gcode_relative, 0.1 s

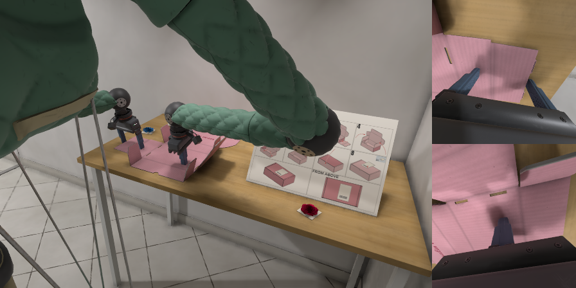R 587 -44 15, 17 0 -99, -99 -1 -17, 0. L 617 235 16, 16 -6 -98, 12 99 -4, 101. Base. Camera -229 -554 562, 82 38 -44, 43 -90 3

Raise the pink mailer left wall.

T1 G91 G1 X-0.3 Y0.3 Z0.3
T2 G91 G1 X2.6 Y-1.3 Z-0.1 A-0.6 B-0.6 C2.8 S99.6
